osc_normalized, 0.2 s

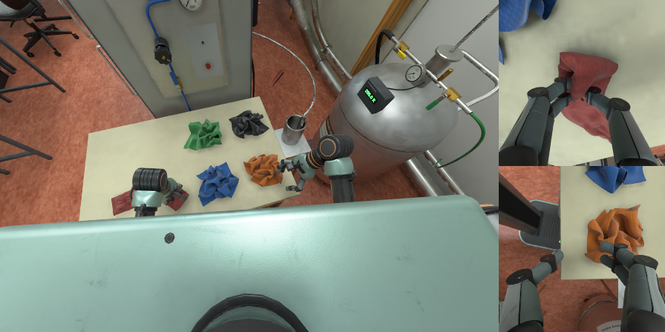R 322 -156 892, -5 43 -90, 96 25 7, 55, tips 0 -36 145, 12 35 147, -12 36 147. L 308 296 813, 7 12 -99, -87 49 0, 0, tips 0 5 146, 12 -11 147, -12 -9 147. Base. Head -4 66. Camera 111 -4 1510, 41 -3 -91, -7 -100 0

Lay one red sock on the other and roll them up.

[0.000, 0.000, 0.000, 0.000, 0.000, 0.000, 0.13, 0.000, 0.000, 0.000, 0.000, 0.000, 0.000, 0.000, 0.000, 0.000, -0.012, 0.007, -0.003, -0.051, 0.021, -0.039, 1.00, 0.000, 0.000, 0.000, 0.000, 0.000, 0.000, 0.000, 0.000, 0.000, 0.000, 0.000, 0.000, 0.000, 0.000]
